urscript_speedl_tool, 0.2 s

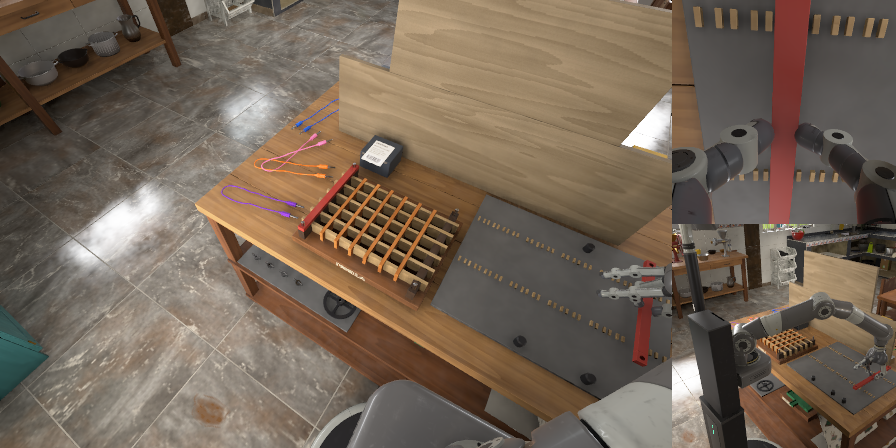R 796 795 325, -2 100 2, -84 -3 54, 16, tips 0 -20 175, 30 108 171, 0 19 177, -30 109 168. Base. Camera 872, 0 81 59, 100 0 0

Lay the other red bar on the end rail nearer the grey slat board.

speedl(in_tool([0.032, 0.124, -0.169, 0.00, 0.00, 0.00]), a=5)
rq_move(252)
set_thumb([0.000, 0.000, 0.000])
set_index([0.000, 0.000, 0.000])
set_middle([0.000, 0.000, 0.000])
set_ring([0.000, -0.025, 0.017])
set_base([0.000, 0.000, 0.00])
